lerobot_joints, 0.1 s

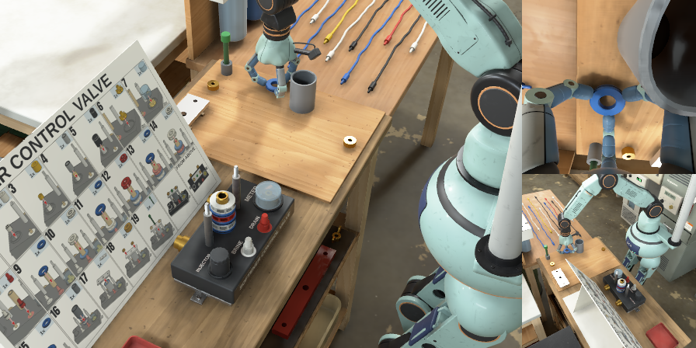R joints 18 47 91 3 37 -90, 518 -171 16, 0 0 -100, 35 94 0, 42, tips 0 -32 134, 24 14 132, -24 14 132. Torso joints 309. Base. Camera -49 1047 1067, 31 -63 -71, -89 -45 1
{"j1.pos": 17.8, "j2.pos": 46.7, "j3.pos": 90.9, "j4.pos": 2.8, "j5.pos": 37.4, "j6.pos": -89.6, "grip.pos": 30, "thumb_x.pos": 0.0, "thumb_y.pos": -31.5, "thumb_z.pos": 134.0, "index_x.pos": 24.3, "index_y.pos": 13.8, "index_z.pos": 132.2, "middle_x.pos": -24.2, "middle_y.pos": 13.6, "middle_z.pos": 132.2, "t1.pos": 308.9, "forward.pos": 0.0, "left.pos": 0.0, "turn_left.pos": 0.0}

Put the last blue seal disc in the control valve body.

{"j1.pos": 17.9, "j2.pos": 44.7, "j3.pos": 91.2, "j4.pos": 2.8, "j5.pos": 39.1, "j6.pos": -89.6, "grip.pos": 19, "thumb_x.pos": 0.0, "thumb_y.pos": -26.7, "thumb_z.pos": 132.2, "index_x.pos": 17.2, "index_y.pos": 9.9, "index_z.pos": 128.9, "middle_x.pos": -16.1, "middle_y.pos": 9.9, "middle_z.pos": 128.3, "t1.pos": 309.0, "forward.pos": 0.0, "left.pos": 0.0, "turn_left.pos": 0.0}
